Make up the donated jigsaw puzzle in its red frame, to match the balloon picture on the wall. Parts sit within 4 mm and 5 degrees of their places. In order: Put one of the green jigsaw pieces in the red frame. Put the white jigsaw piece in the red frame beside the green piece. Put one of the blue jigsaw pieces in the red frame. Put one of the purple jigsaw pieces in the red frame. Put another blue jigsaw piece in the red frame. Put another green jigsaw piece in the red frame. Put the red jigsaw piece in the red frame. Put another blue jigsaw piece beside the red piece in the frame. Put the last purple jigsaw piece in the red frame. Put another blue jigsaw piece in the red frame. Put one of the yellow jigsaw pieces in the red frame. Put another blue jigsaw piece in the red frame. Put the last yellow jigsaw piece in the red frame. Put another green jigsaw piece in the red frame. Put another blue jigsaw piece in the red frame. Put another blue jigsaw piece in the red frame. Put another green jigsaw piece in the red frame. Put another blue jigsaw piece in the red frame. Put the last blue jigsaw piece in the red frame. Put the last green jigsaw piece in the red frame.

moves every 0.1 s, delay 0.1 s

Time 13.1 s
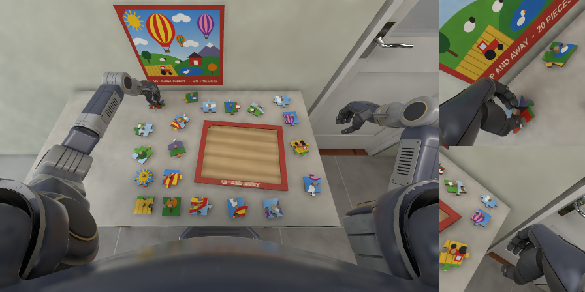C563 R607625334500600500501500600027t515526624i521568626m504568625r488569622l472570609e600613242 L424653388500600500482500402016t515468624i523437625m506437625r490459565l479461559e403601286 E500562

L500501499500500500500t500497500i500505500m500505500
Li500501499m500500499
Lt500496499i500502499m500502499r500500498l500500498
Lr500500497
Lr500500497l500500497
Lr500500497
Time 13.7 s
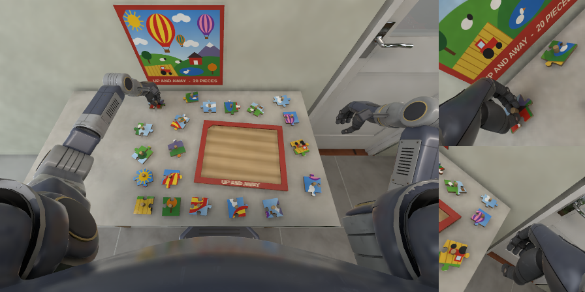C562 R607625334500600500501500600027t515526624i521568626m504568625r488569622l472570609e600613242 L424654388500600500482500402006t515464624i524443625m506443625r490460564l479461558e403601286 E500562

L499498499i499502500l500500498
L499490499r500499498l500499498
L501482499m500501500
L509477494t501497499
L518476487
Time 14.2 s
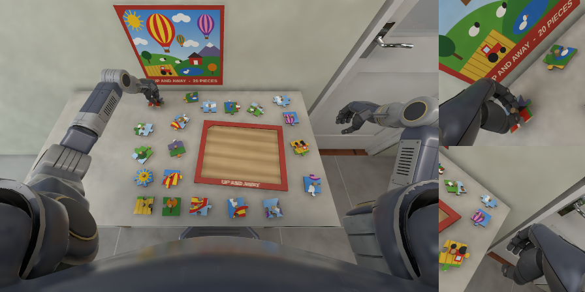C563 R607625334500600500501500600027t515526624i521568626m504568625r488569622l472570609e600613242 L425649388500600500482500402006t515464624i523443625m506443625r490459561l478460555e402600286 E500562

L528480480i500502499m500502499
L538485474500501500500t500497499e500506493
L544492470e503508493
L546497469e507512494
L547499469e511513496
